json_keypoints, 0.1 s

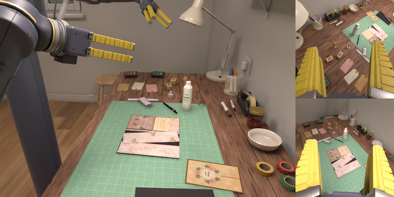R 448 -254 350, 50 80 -32, 84 -54 -2, 110. L 551 388 335, 54 -61 -57, -59 -76 26, 110. Camera 593 -804 476, -9 90 -43, 100 9 -1
{"right": {"points": [387.7, -350.3, 388.1, 393.0, -219.1, 350.9, 502.9, -288.8, 348.4]}, "left": {"points": [486.2, 462.1, 404.3, 512.4, 338.7, 352.2, 589.6, 437.9, 318.6]}}

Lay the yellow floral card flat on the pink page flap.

{"right": {"points": [429.8, -358.7, 341.9, 426.0, -222.3, 338.9, 541.8, -280.9, 348.4]}, "left": {"points": [486.3, 462.1, 404.3, 512.5, 338.7, 352.2, 589.8, 437.9, 318.6]}}
